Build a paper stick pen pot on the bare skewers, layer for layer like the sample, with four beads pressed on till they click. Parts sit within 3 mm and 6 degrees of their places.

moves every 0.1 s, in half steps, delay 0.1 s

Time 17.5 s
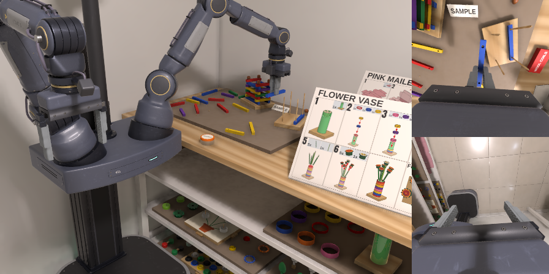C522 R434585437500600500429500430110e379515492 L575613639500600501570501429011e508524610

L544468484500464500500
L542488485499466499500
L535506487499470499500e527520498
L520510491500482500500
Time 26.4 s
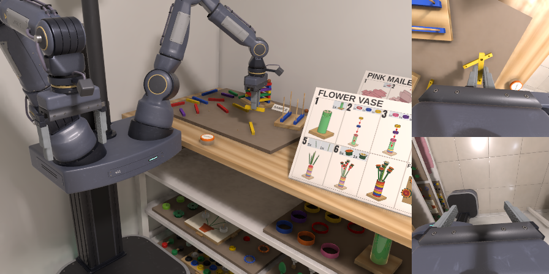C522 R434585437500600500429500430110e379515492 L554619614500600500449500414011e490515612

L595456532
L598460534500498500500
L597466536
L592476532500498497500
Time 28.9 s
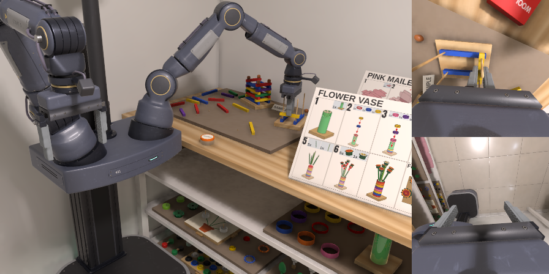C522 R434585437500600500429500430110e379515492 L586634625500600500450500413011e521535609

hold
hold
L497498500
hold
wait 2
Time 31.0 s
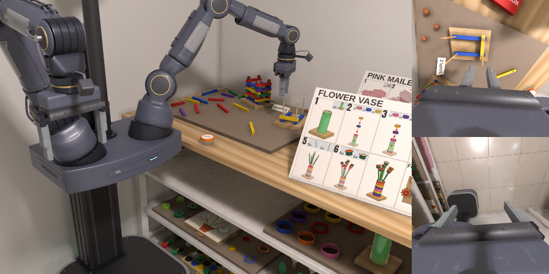C522 R434585437500600500429500430110e379515492 L577611632500600500449500414028e507524611

L412496567500504500500
L414502567500506500500
L410508569
L412512570499504501500
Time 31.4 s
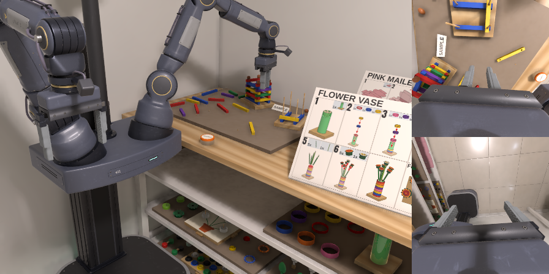C522 R434585437500600500429500430110e379515491 L558610647500600500445500416028e494517615

L416514566500504500500
L416518566500504500500
L414520564500504500500
L413522566501504501500
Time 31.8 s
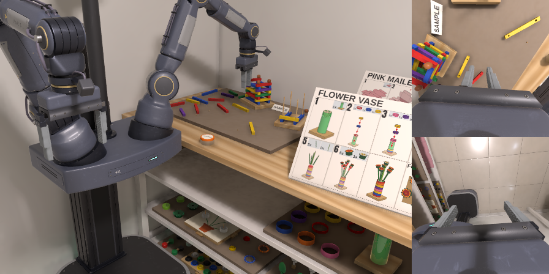C522 R434585437500600500429500430110e379515491 L542613659500600500443500418028e490516615

L416524566501504501500
L416526566500504500500
L417528564500506500500
L416530566
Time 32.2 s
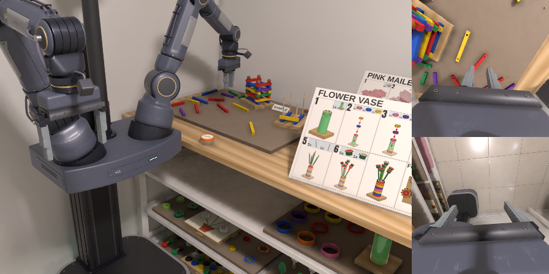C522 R434585437500600500429500430110e379515492 L525618673500600500441500419028e491517617

L416530566500504500500
L416532566500504500500
L419534563500506500500
L419538563501506501500
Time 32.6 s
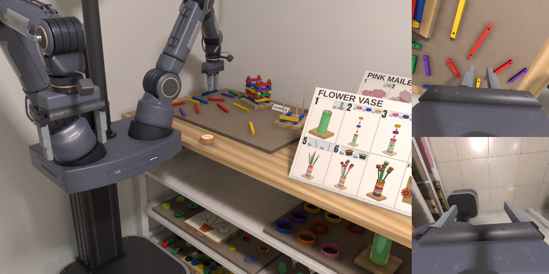C522 R434585437500600500429500430110e379515492 L505626688500600500438500421028e497523626

L419538563
L428540556500504500500
L437544547500504500500
L458536532
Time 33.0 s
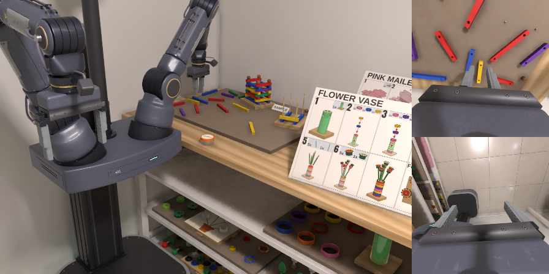C522 R434585437500600500429500430110e379515492 L489634700500600499435499424028e500532639

L479516516
hold
hold
hold
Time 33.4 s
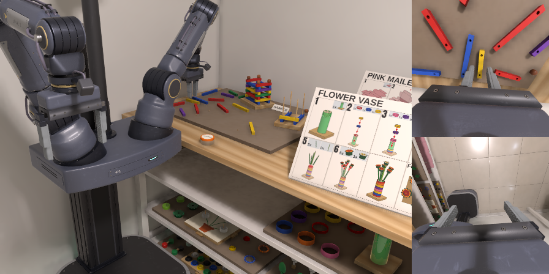C522 R434585437500600500429500430110e379515492 L485638704500600500435499424028e499534641

hold
L500512497501502499500
L500526497
L500528497
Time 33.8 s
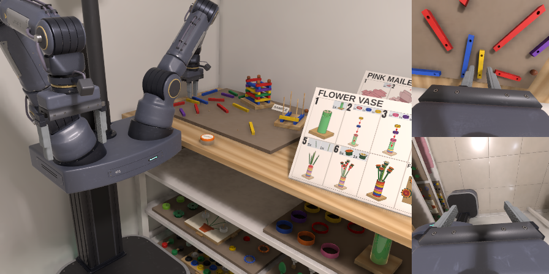C522 R434585437500600500429500430110e379515492 L486639703500600500434500425028e500535642

L499522499
L497512500
hold
hold
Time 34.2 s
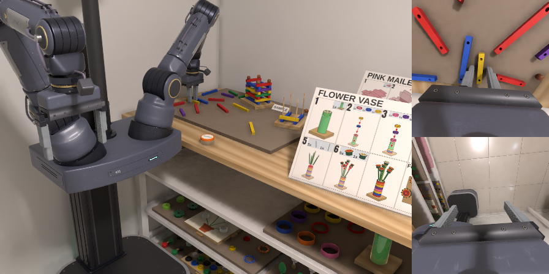C522 R434585437500600500429500430110e379515492 L486644703500600500434500425028e500536644

hold
L500498500500500500481
hold
hold
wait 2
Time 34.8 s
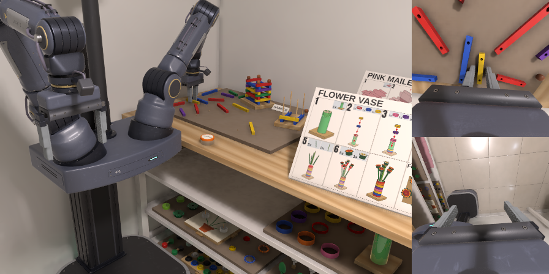C522 R434585437500600500429500430110e379515492 L486643703500600500434500425012e500536644

hold
L506484494
L517460489500498500500
L541444476
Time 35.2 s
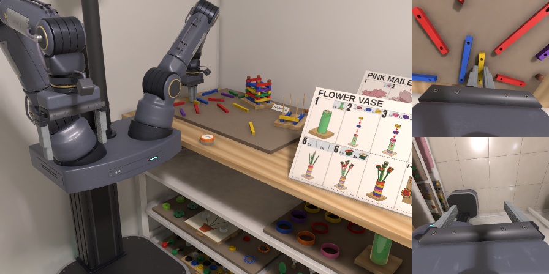C522 R434585437500600500429500430110e379515492 L487641703500600500435500424011e500534641

L569444464500496500500
L586454455500494500500
L590460451
L594462450500496500500
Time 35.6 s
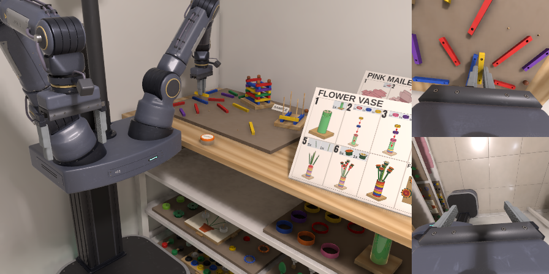C522 R434585437500600500429500430110e379515492 L501631695500600501437500422011e500526629

L594464450499494499500
L594466450499494499500
L596466448
L594468450500496500500
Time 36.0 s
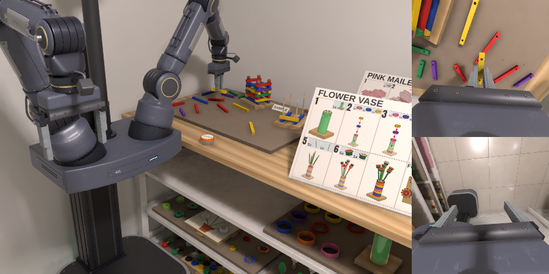C522 R434585437500600500429500430110e379515492 L522623684500600500440500420011e499522622

L594470450500494500500
L596472448500494500500
L596472448499496499500
L596472448499496499500
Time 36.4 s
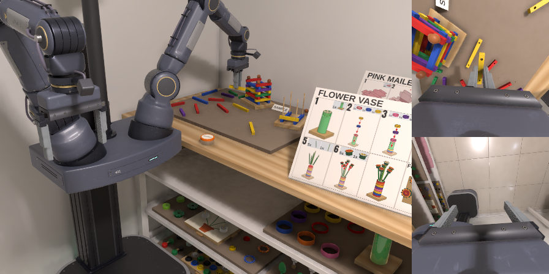C522 R434585437500600500429500430110e379515492 L542617674500600501443500418011e500522618

L596474448500494500500
L594476450500494500500
L594478450499496499500
L599478448499496499500
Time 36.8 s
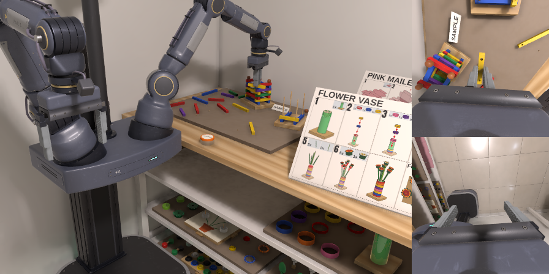C522 R434585437500600500429500430110e379515492 L562612663500600501446500416011e507525616

L599480448500496500500
L599482448500494500500
L597486447
L590496451499496499500
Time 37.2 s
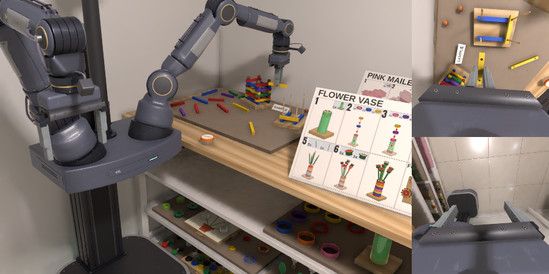C522 R434585437500600500429500430110e379515492 L580609653499600500448500415011e516531614

L576512460500496497500
L552518473
L522510486
L503500497
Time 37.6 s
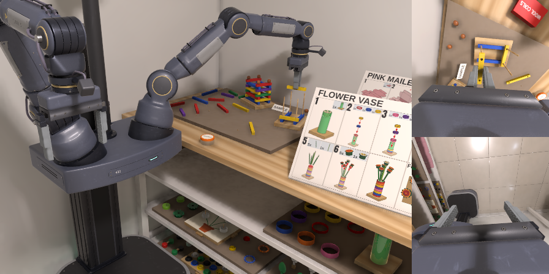C522 R434585437500600500429500430110e379515492 L597610645500600500450500413011e526541612

hold
hold
hold
L499500501500498500500
L499504501
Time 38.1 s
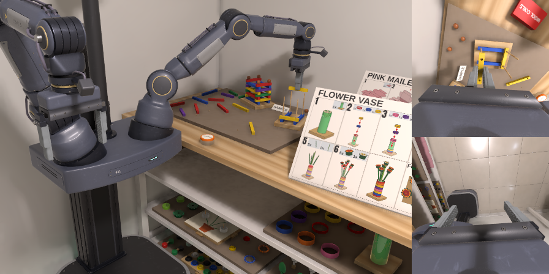C522 R434585437500600500429500430110e379515492 L597611644500600500450500413011e527542612

L499512501
L497518500
L497530500
L497542500
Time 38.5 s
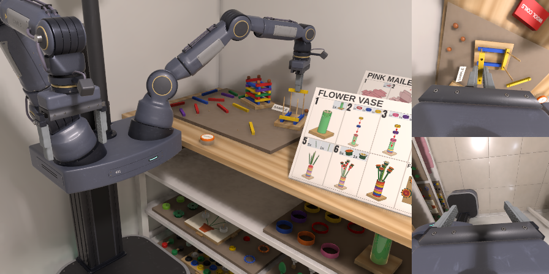C522 R434585437500600500429500430110e379515492 L598613644500600500451500413011e527542612

L497550500
L497552500
L497550500
L497552500
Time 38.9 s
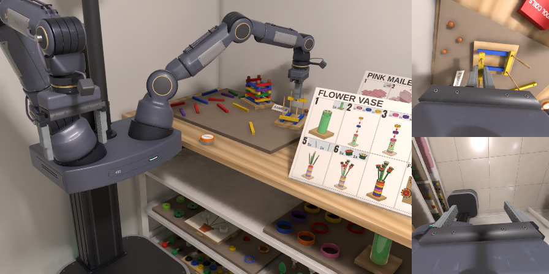C522 R434585437500600500429500430110e379515492 L597625644500600500451500413011e529545612

L497546500
L497538500500500500500
L499528499
L499516499
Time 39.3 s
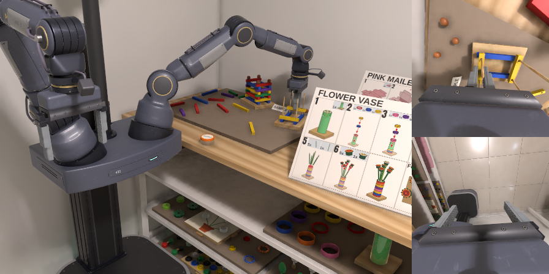C522 R434585437500600500429500430110e379515492 L597634644500600500451500413011e531548613

L499506501
hold
L497498500
hold
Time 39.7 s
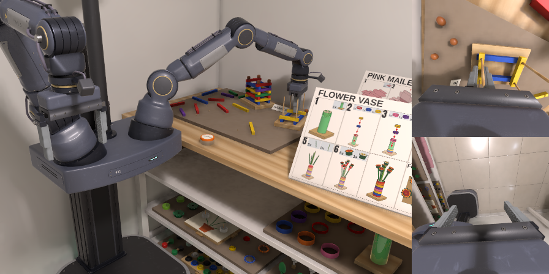C522 R434585437500600500429500430110e379515492 L598636644500600500451500413011e532549613

L497498500500500500517
hold
hold
hold
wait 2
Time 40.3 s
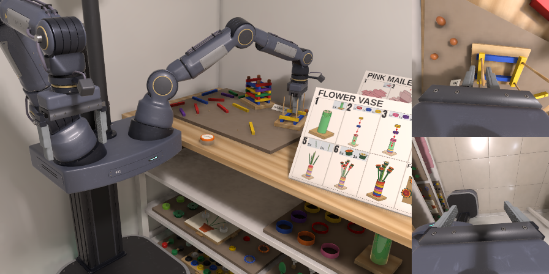C522 R434585437500600500429500430110e379515492 L598636644500600500451500413028e532549613

L497492500
L497464500
L497430500
L490404504499504499500
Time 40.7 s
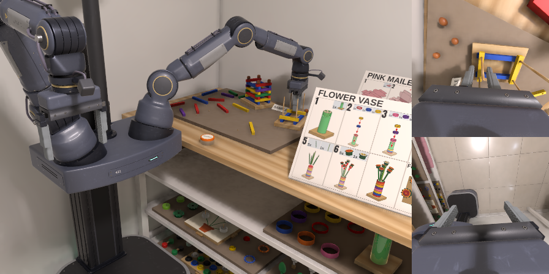C522 R434585437500600500429500430110e379515492 L597629644500600500451500413028e530547612

L477398509500510500500
L446420523500516500500
L418446535500520500500
L401472543500522500500
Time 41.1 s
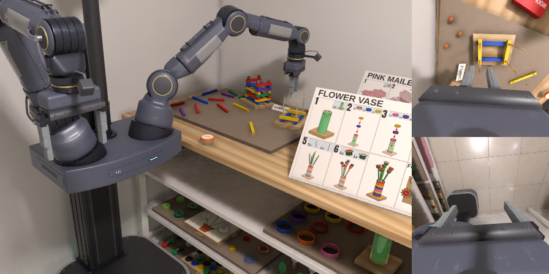C522 R434585437500600500429500430110e379515492 L588613649500600500442500418028e520535614

L396486546500524500500
L394500548500524500500
L394508548500524500500
L396516546499524501500
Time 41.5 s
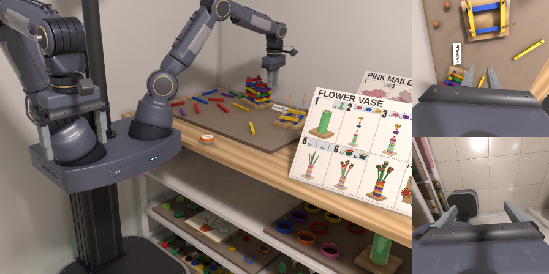C522 R434585437500600500429500430110e379515492 L569612657501600500431500428028e510527616

L396520546500524503500
L397526545501522501500
L401530543500522500500
L401536543500524500500
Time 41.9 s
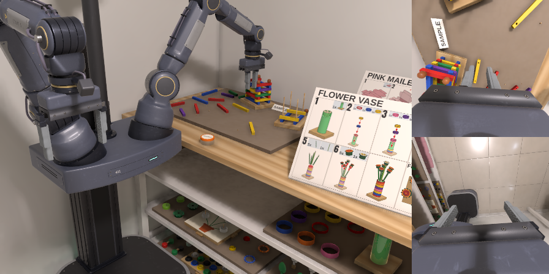C522 R434585437500600500429500430110e379515492 L546618667500600500418500442028e499521618

L401542546500524500500
L408550542500524500500
L417558536500522500500
L435566529501520501500
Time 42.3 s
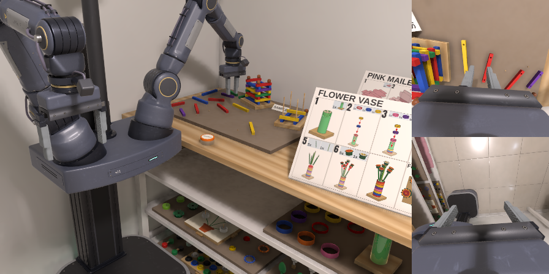C522 R434585437500600500429500430110e379515492 L527628676500600499410500457028e498522622

L455566520501518501500
L477542509500512500500
L492512503
L497500500
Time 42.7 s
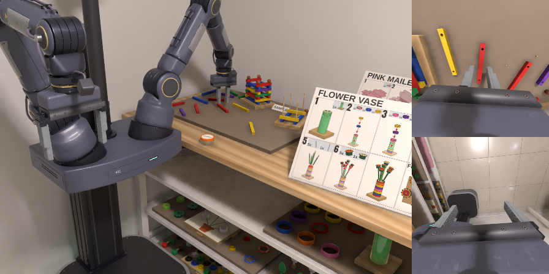C522 R434585437500600500429500430110e379515492 L521638679500600500406500465028e501525626

hold
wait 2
L499512499
L499526499
L497532500
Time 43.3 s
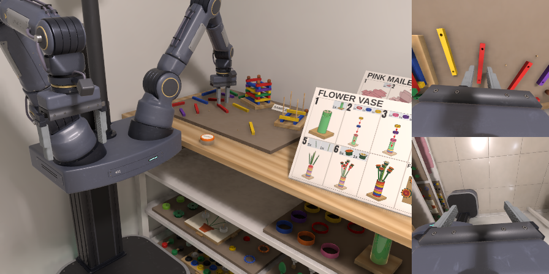C522 R434585437500600500429500430110e379515492 L521639678500600500406500465028e502526627

L499522501
L499512501
hold
hold
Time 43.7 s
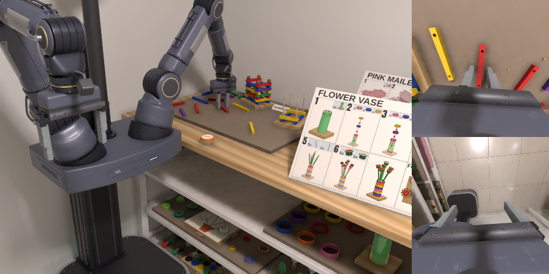C522 R434585437500600500429500430110e379515492 L521644679500600500406500465028e503528629

L499498499
L499498499500500500481
hold
hold
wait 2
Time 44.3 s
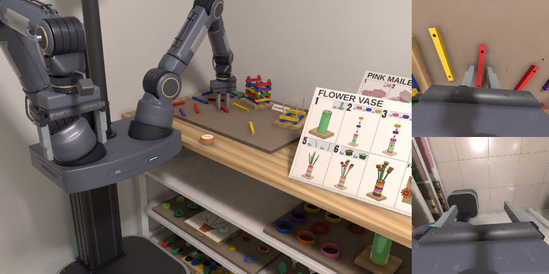C522 R434585437500600500429500430110e379515492 L521644679500600500406500465014e503528628

hold
L500494500
L508470494500506500500
L522444486501512499500
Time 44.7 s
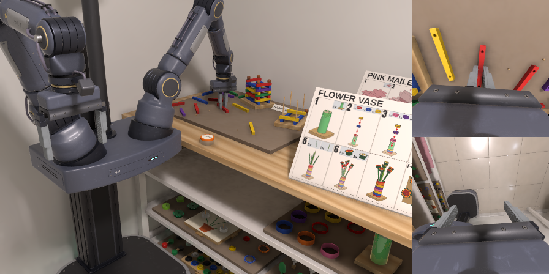C522 R434585437500600500429500430110e379515492 L522642678500600500406500466011e502527627

L546434470501522499500
L569436456500530500500
L580446450499532501500
L586450447500534500500
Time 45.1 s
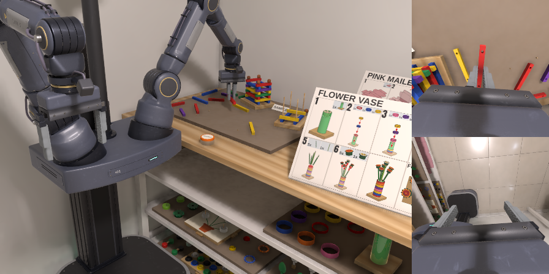C522 R434585437500600500429500430110e379515492 L535629670500600500401500485011e498521621

L584454445500534500500
L589454444500534500500
L587458445500532500500
L589460444499532499500
